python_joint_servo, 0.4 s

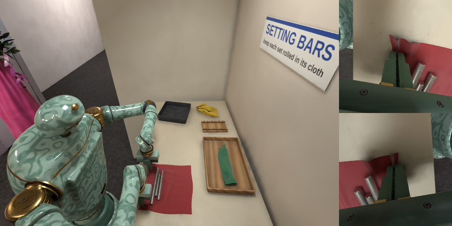R joints 98 32 -92 125 119 -107 40, 390 -93 13, -1 1 -100, -100 4 1, 2. L joints 96 33 -89 124 -132 110 143, 400 100 13, -1 0 -100, 100 -3 -1, 2. Torso joints 227. Base. Camera 582 -481 786, -8 82 -57, 100 5 -5
right.servo_j([1.718, 0.560, -1.606, 2.185, 2.071, -1.868, 0.691])
right.gripper.move(0.002)
left.servo_j([1.678, 0.580, -1.561, 2.161, -2.299, 1.921, 2.503])
left.gripper.move(0.002)
torso.move(0.227)
base.move(0.000, 0.000, 0.000)

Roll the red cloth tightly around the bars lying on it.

right.servo_j([1.738, 0.556, -1.600, 2.161, 2.125, -1.874, 0.672])
right.gripper.move(0.003)
left.servo_j([1.691, 0.576, -1.549, 2.137, -2.261, 1.936, 2.474])
left.gripper.move(0.003)
